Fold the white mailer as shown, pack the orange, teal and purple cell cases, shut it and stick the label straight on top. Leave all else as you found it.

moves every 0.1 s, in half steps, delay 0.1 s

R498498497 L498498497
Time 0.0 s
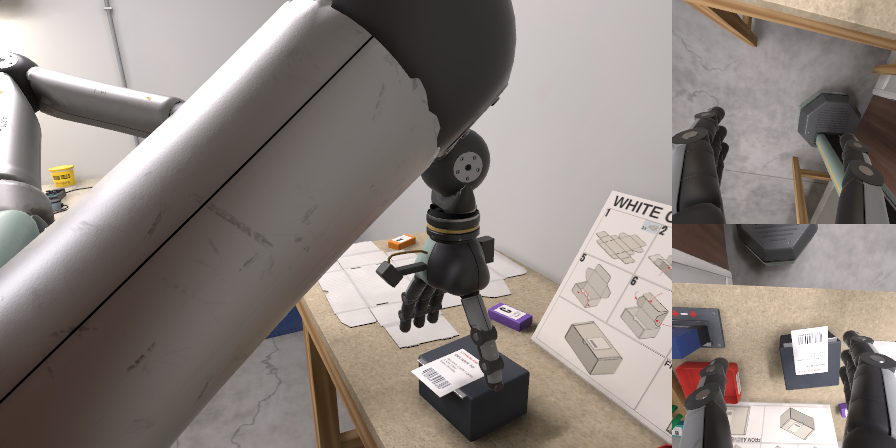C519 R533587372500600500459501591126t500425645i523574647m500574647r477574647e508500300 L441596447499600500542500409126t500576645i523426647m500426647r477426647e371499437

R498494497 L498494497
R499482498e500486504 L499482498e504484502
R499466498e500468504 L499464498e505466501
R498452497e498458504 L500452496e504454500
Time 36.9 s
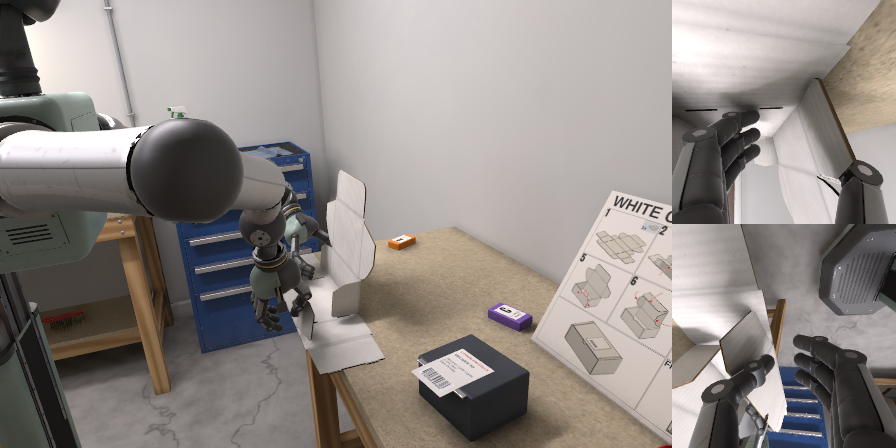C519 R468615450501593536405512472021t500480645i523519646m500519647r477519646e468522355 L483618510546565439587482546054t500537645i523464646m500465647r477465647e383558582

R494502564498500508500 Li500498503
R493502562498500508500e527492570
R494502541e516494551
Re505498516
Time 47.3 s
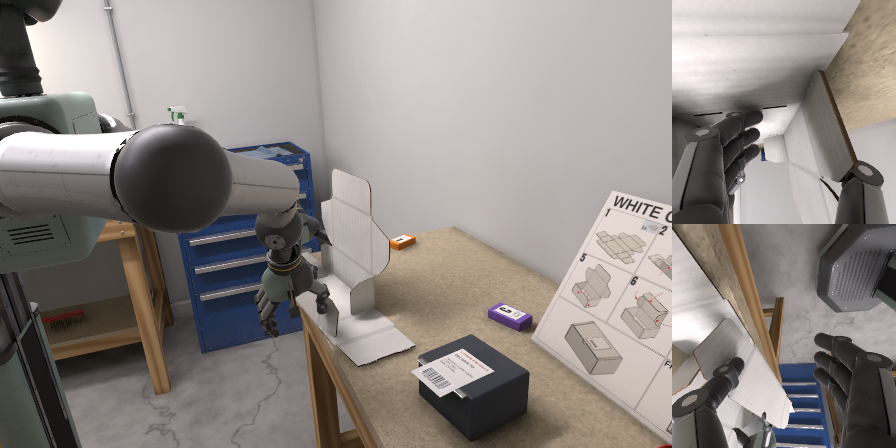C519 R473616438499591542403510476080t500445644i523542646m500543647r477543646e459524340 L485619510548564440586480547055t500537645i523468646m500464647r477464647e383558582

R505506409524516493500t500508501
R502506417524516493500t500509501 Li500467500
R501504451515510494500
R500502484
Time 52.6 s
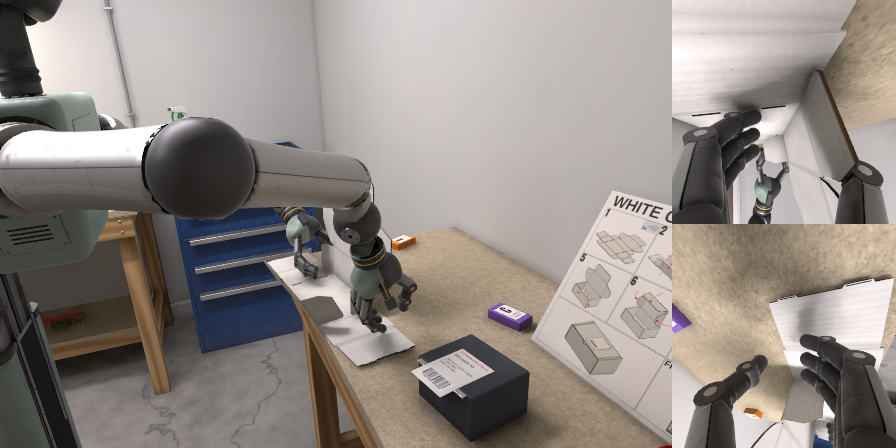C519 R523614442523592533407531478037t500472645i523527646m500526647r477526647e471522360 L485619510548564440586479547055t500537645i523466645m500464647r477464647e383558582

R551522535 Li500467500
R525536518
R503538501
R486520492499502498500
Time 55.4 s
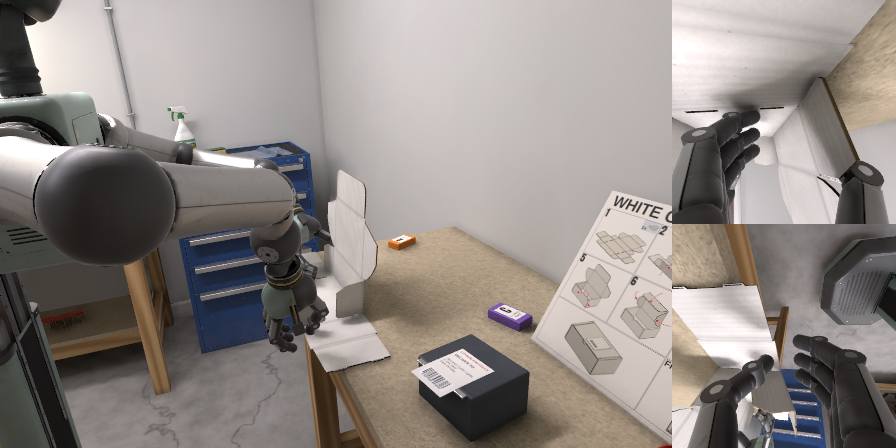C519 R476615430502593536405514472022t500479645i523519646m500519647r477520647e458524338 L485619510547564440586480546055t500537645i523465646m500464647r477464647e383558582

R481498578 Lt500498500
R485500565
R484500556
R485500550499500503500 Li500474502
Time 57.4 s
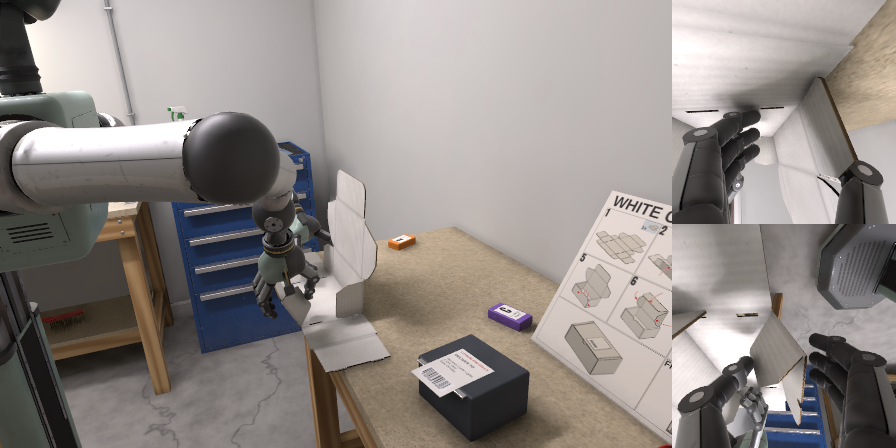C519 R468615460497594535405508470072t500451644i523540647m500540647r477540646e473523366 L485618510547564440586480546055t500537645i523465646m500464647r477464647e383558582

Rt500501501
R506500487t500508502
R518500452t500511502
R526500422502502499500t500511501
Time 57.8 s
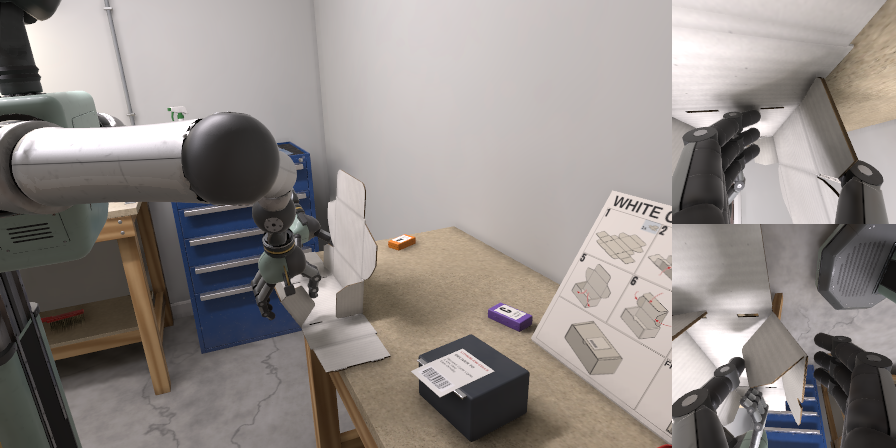C519 R469615458497594535405508470077t500448644i523542647m500543647r477543646e471523361 L485618510547564439586480546055t500537645i523465646m500464647r477464647e383558582

R529500411506504499500t500507500
R524502411511508498500t500502500
R517506414517512497500 Lt500497499
R510508415523514496500
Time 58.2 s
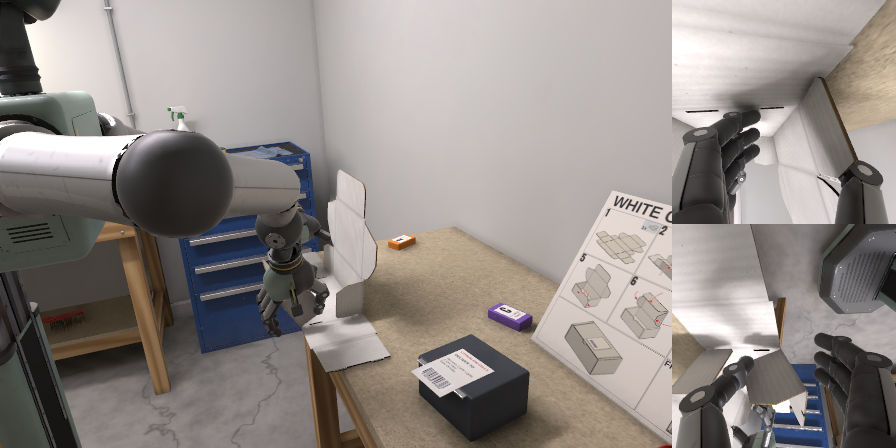C519 R475615439500591541404511475069t500456645i523543647m500543647r477543646e458526338 L485618510547564440586480546055t500537645i523465646m500464647r477464647e383558582

R509508413525516495500
R509506428520514495500
R506502462
Lt500497500
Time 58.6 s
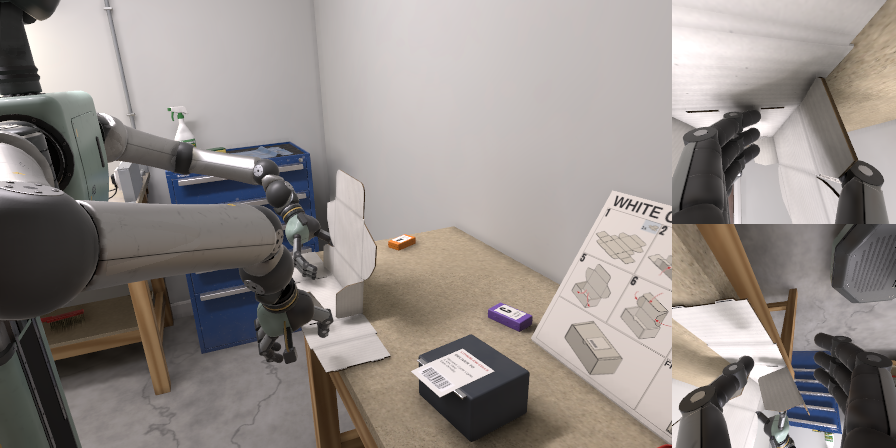C519 R476617422508584554402517487069t500456645i523543647m500543647r477543646e439529322 L485618510547565440586480546055t500537645i523466646m500464647r477464647e383558582

R502500503500500500500
hold
hold
R489518490513494499500 L483542498507500491500
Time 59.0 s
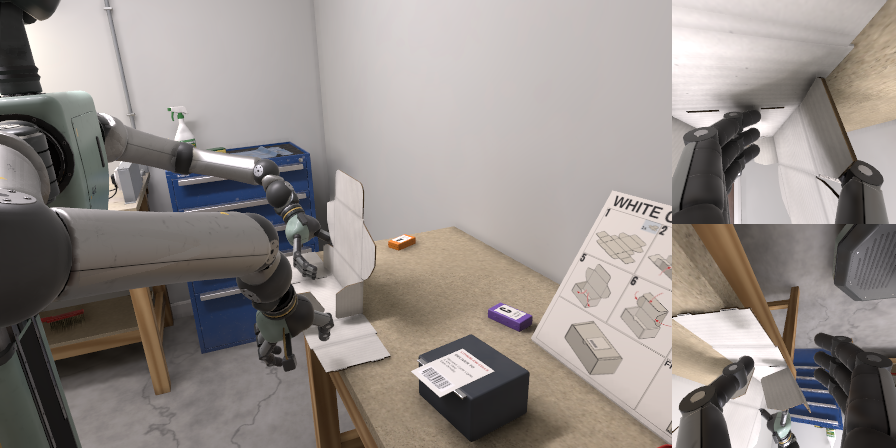C519 R477617422508583554402518487069t500456645i523543647m500543647r477543646e439529321 L485618510547564439587480546055t500537645i523466646m500464647r477464647e383558582

R481534479525490499500 L481540499509500483500t500498500
R476542470531488498500
R477542469533488497500 Li500473501
R480544470531488498500
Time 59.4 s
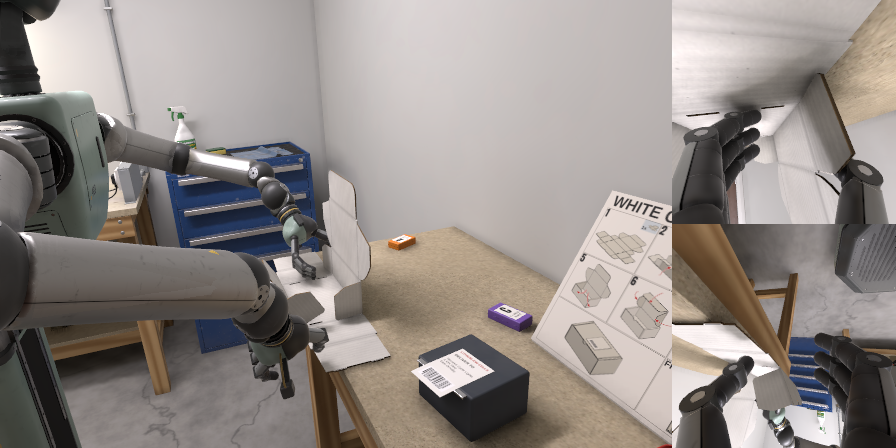C519 R472624418504572569404521483069t500456645i523543647m500543647r477543646e430531316 L484618509551562441585474546055t500537645i523466646m500464647r477464647e380558583

R486546471530488496500
R498556473531488493500 Li500472501
R509564476528488493500
R524544490518492494500
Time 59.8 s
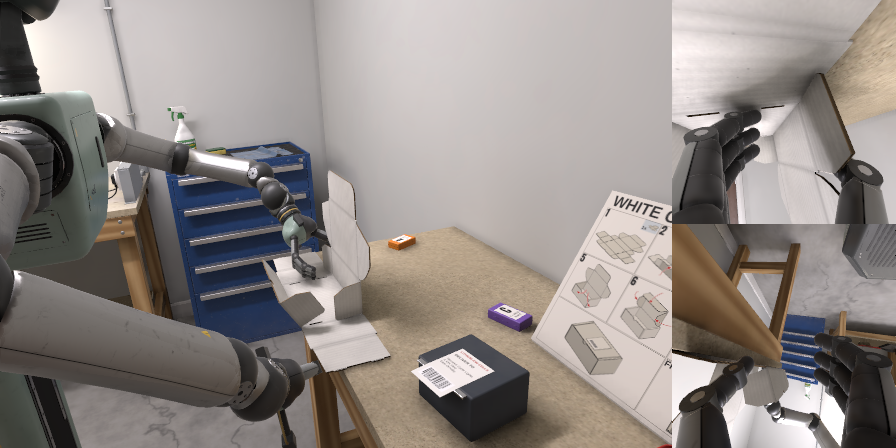C519 R470634412499555584406529480069t500456645i523543647m500543647r477543646e434537319 L484618509551562441585474546055t500537645i523466646m500464647r477464647e380558583

R537514508 Li500471501
R544500516
R542490517
R527452514
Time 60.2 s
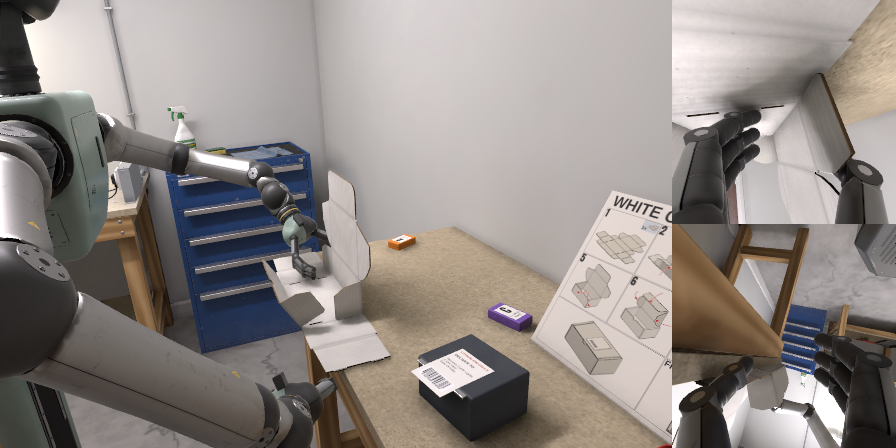C519 R478638413498550587407531480069t500456645i523543647m500543647r477543646e439539323 L484618510551562441585474546055t500537645i523466646m500464647r477464647e380558583

R507414512
R493396520495502499500
R488398535489504497500
R486408555486504492500
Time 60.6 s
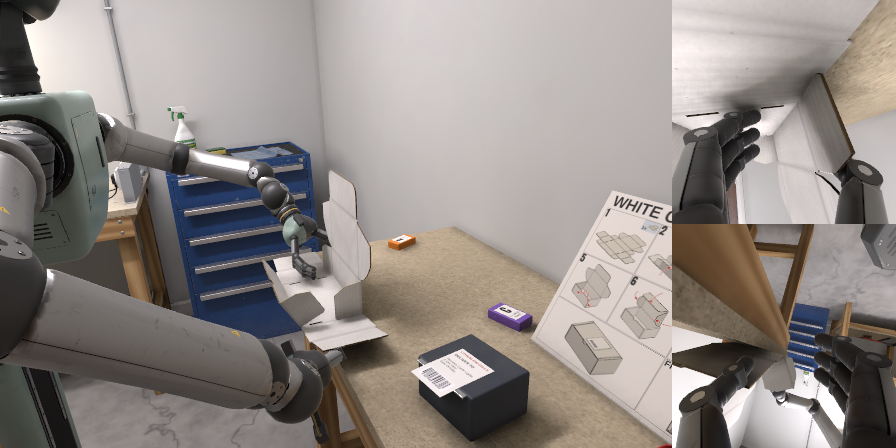C519 R480620417500552585407532480069t500456645i523543647m500543647r477543646e430532317 L484618510551562441585474546055t500537645i523466646m500464647r477464647e380558583

R483424570486504488500
R479448582484508484500 Li500471500
R474472587479510480500t500499500 Lt500497499
R474492582478510474500
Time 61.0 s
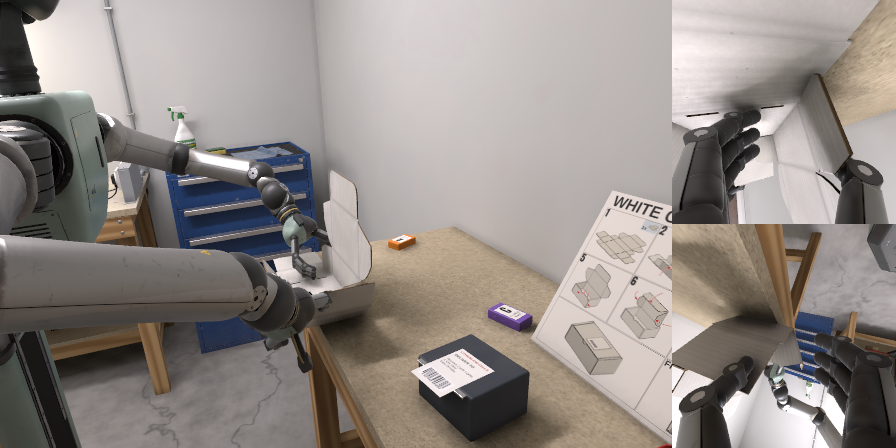C519 R476606431510562578410539481069t500456645i523543647m500543647r477543646e433530318 L484618510551562441585474546055t500537645i523466646m500464647r477464647e380558583

R479506570478508471500e563504537
R486514555480502470500 Li500471501
R492516542481496472500
R495512524487496482500
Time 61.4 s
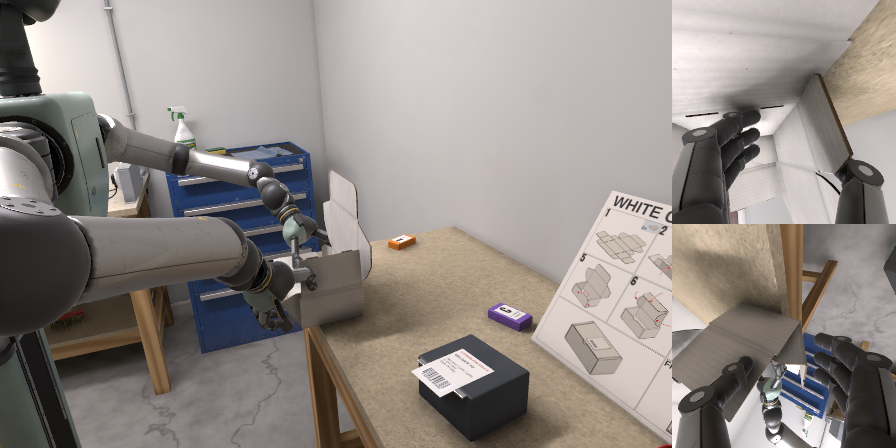C519 R472607445527569567419554476070t500455645i523543647m500543647r477543646e446532326 L484618510551562441585474546055t500537645i523465646m500464647r477464647e380558583

hold
Rt500501500 Lt500498500
R498500501 Li500472501
hold
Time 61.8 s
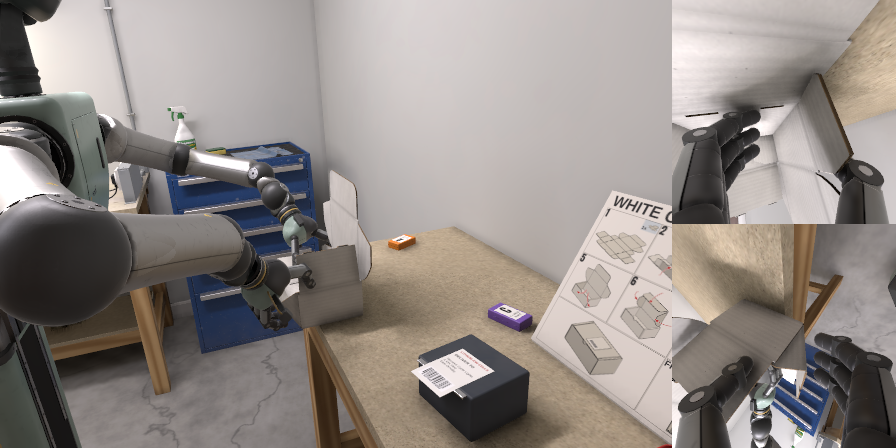C519 R472608446530570565423558473070t500455645i523543647m500543647r477543646e447532328 L484618510551562441585474546055t500537645i523465646m500464647r477464647e380558583

R516498507499496498500
R536496514499490494500
R547494517498488492500t500501500
R550492517498488492500
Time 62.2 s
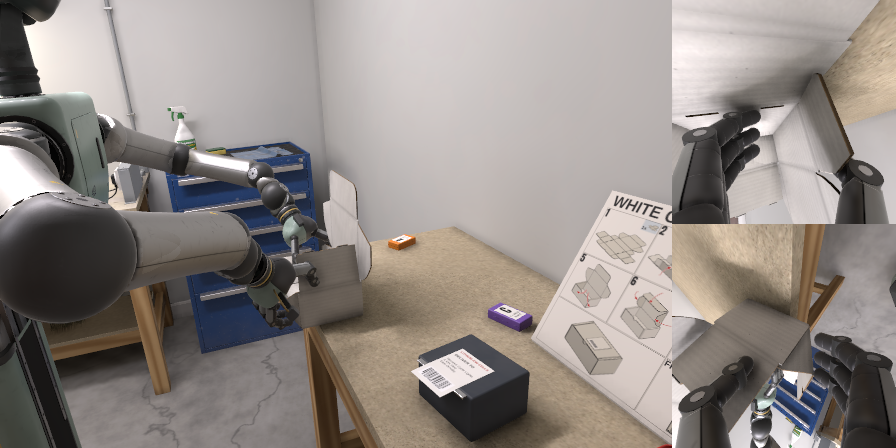C519 R477608448529570566426559470069t500455645i523543647m500543647r477543646e449532330 L484618510551562441585474546055t500537645i523465646m500464647r477464647e380558583

R538494517493484488500
R515498514486482485500r500499501
R502500515483482482500
R498500517481480483500t500499500r500498501 Li500473501
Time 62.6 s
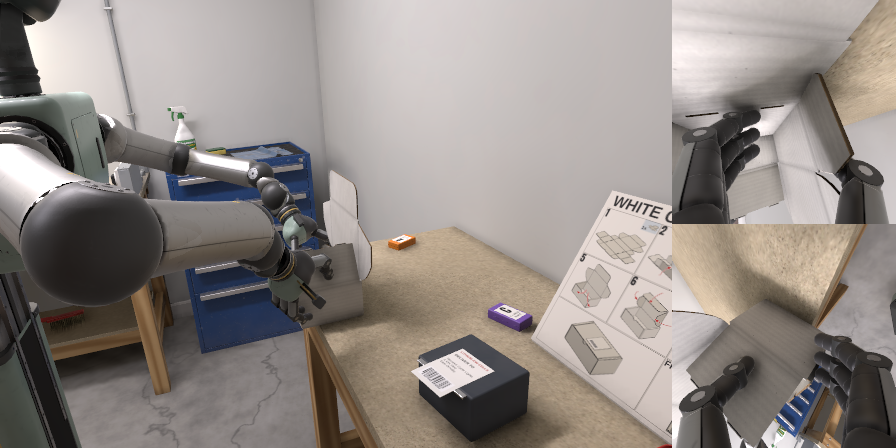C519 R483607450528572564435563457068t500457645i523543647m500543647r477545646e454530334 L484618510551562441585474546055t500537645i523465646m500464647r477464647e380558583

R496500521476482486500r500497500e542476545
R496504521472484491500e551472558
R496506521469488495500t500499500r500496500e554466573
R498508520469492499500 Li500473502
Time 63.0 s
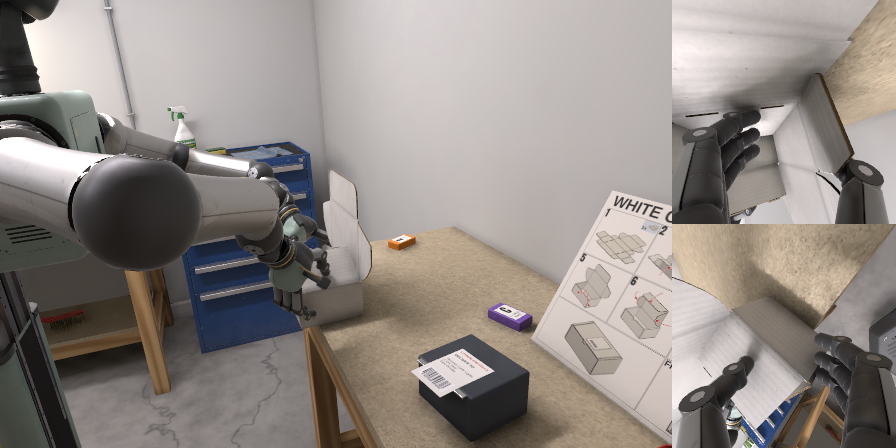C519 R482607453526580554447559439069t500456645i523543647m500543647r477544646e463525345 L484618510551562441585474546055t500537645i523465646m500464647r477464647e380559583

R499508519469496502500
R501508518468498505500
R501506513474498504500t500499501r500496501
Rr500495501
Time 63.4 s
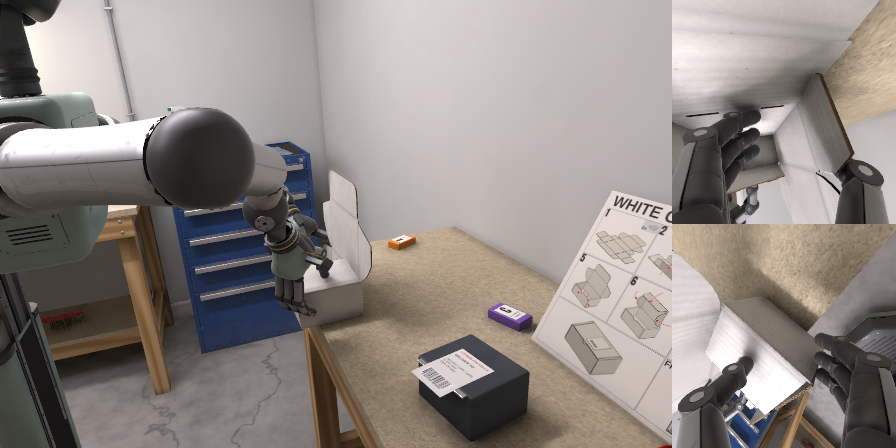C519 R482608456523590536449543425069t500456645i523543647m500543647r477545647e471518361 L484618510551562441585474546055t500537645i523466646m500464647r477464647e380559583

Rr500494500
Lt500497500
Rr500494500
R505502504
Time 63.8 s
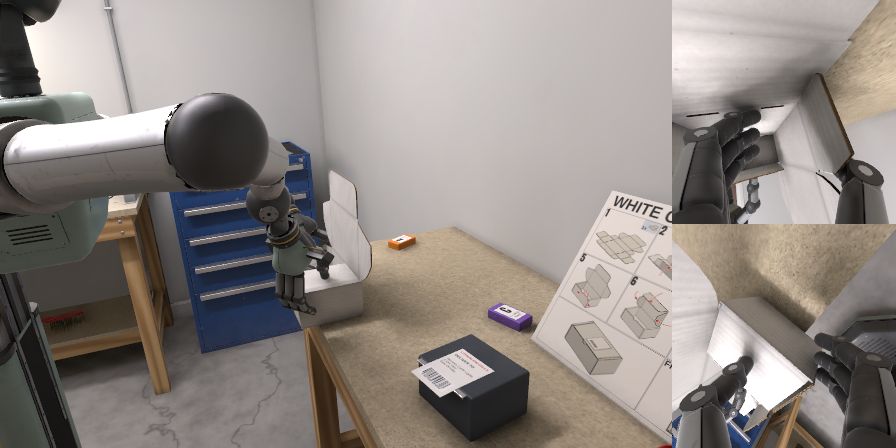C519 R482608456523591534449541424070t500455645i523543647m500543647r477544647e472518362 L484618510551562441585474546055t500538645i523466646m500464647r477464647e380559583

R509502507r500494500
R509502507
R505504504
Rt500499500
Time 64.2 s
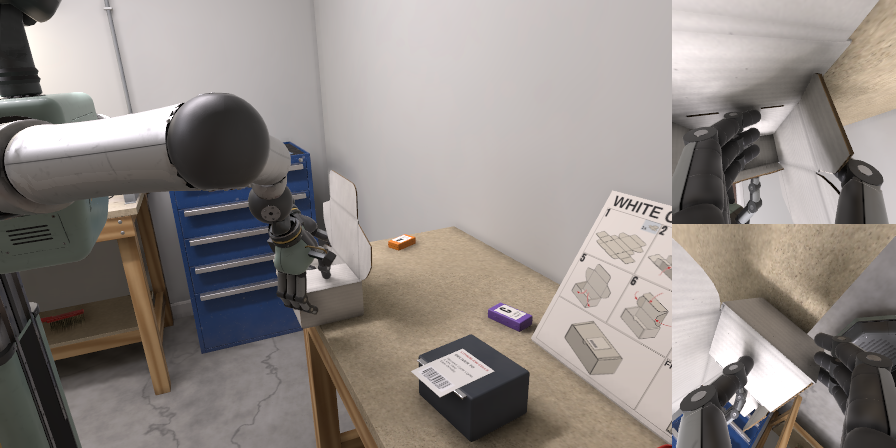C519 R483608456523591534450541424069t500455645i523543647m500543647r477544647e472518363 L484618510551562441585474546055t500537645i523466646m500464647r477464647e380559583

Rr500494499
Rt500499499 Li500472501
R503506505490500506500r500494499
R503510510475498512500
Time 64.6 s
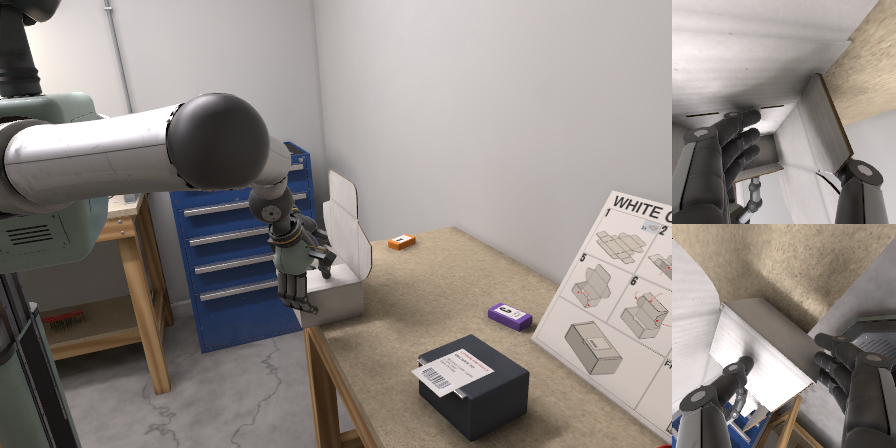C519 R483609457521593531449538423070t500455645i523543647m500543647r477543646e472517365 L484618510551562441585474546055t500537645i523466646m500464647r477464647e380559583

R504514514466498513500r500494500
R504516514463500512500
R503520510461502513500r500495500
R504524507461504513500e505476620
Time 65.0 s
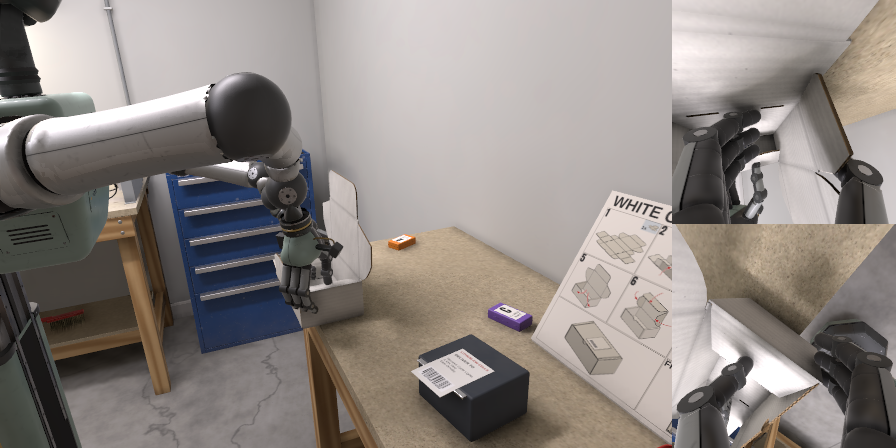C519 R483611458511599507447512416070t500455644i523543647m500543647r477542646e477513386 L484618510551562441585474546055t500537645i523466646m500464647r477464647e380559583

R506528506462506511500t500500501e494464629
R508528502463508508500r500496501e486474626
R510528497471516506500t500501501r500496501e487498593
R509526492482524501500e495520554
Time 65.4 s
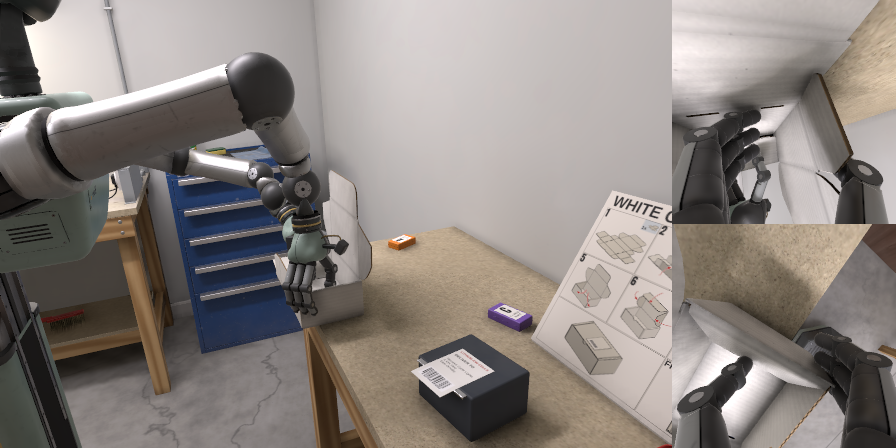C519 R484616459504598482442487420070t500455645i523543647m500543647r477543647e475508409 L484618510552562441585474546055t500537645i523466646m500464647r477464647e380559583

R510520485490532499500e498514524 Li500471501
R509512481495538499500e498498508
R511506480497540499500t500501500e500496493
R514504473497542499500
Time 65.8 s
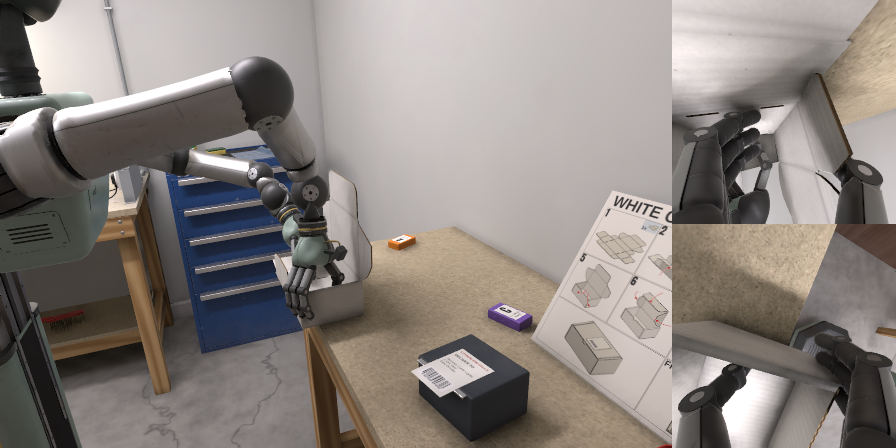C519 R484618457499598478424485436072t500454645i523543647m500544647r477542647e474509412 L484618510552562441585473546055t500537645i523465646m500464647r477464647e380559583

R514506476497534499500
Rm500499500
R506508487497508502500r500497499 Lt500498499i500471500
R507512489494506506500t500502500
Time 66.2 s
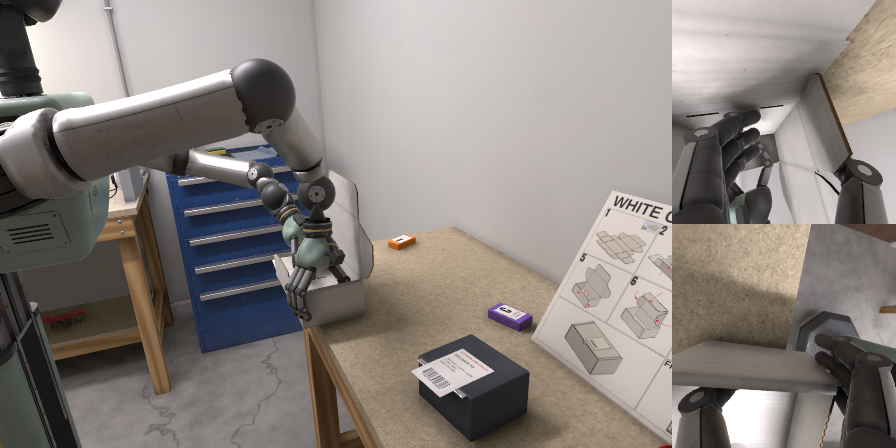C519 R485618456496597478417484446071t500454645i523543647m500544647r477542647e475510410 L484618510552561441585474546055t500537645i523465646m500464647r477464647e380559583

R509516488492506507500
R506520487492506507500t500502501
R505518488492498507500m500497500
R503516494493488504500
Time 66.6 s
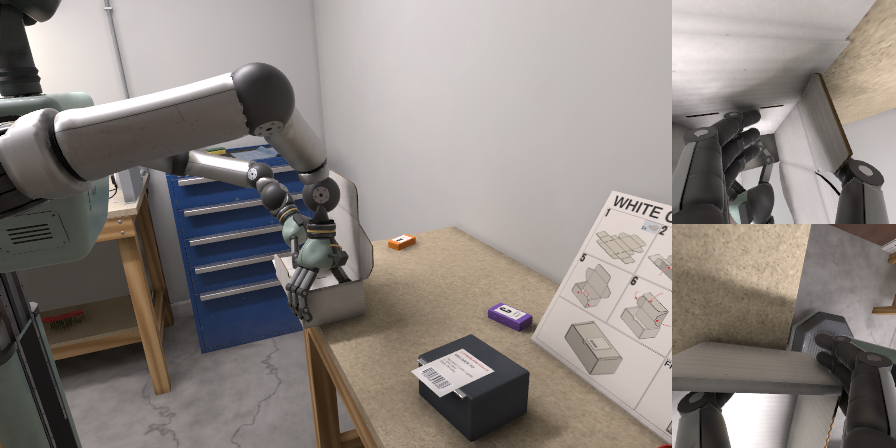C519 R485619456492596475419479445073t500455645i523543647m500545646r477543646e474511413 L484618510552561441585473546055t500537645i523465646m500464647r477464647e380559583

R502512496496482500500m500496500 Lt500498500
R501506502498478501500m500496500 Li500470500
R499492503508484493500m500496500
R499474498519492482500r500498501
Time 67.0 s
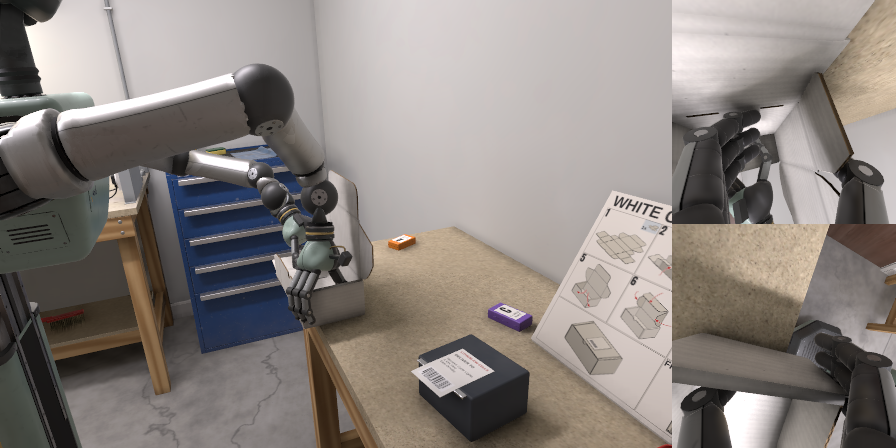C519 R485620456497597475428481434068t500457646i523543647m500543646r477542646e474510414 L484618510552562441585474546055t500537645i523465646m500464647r477464647e380559583

R496466493528498477500t500499499m500497500
R495468491531500477500m500501500r500498500 Lt500499500
R496470493531500482500e503488406
R496470493532500483500t500499500r500499500 L486544499
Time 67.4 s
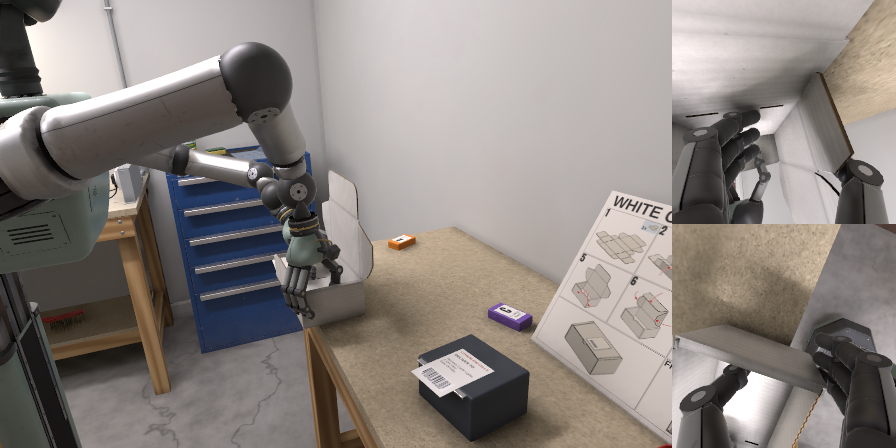C519 R485613455514599496427508432068t500456645i523543647m500542646r477541647e475504395 L484618510552562441585473546055t500537645i523465646m500464647r477464647e380559583

R496470493536500486500
R496468493537500488500r500501500
R498478489528508493500 Lt500499500
R501490490513520499500r500502500
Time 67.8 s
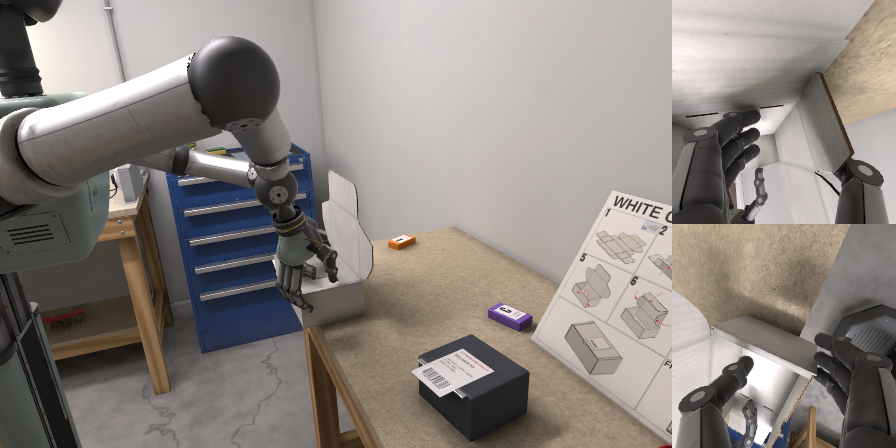C519 R484606454523595520428531438069t500455645i523543647m500542646r477542647e473505374 L484618510552562441585473546055t500537645i523465646m500464647r477464647e380559583

R500498493504528502500
R500500493502530503500 Lt500499500
R501508495500522504500
R502518496497510506500 Li500470500
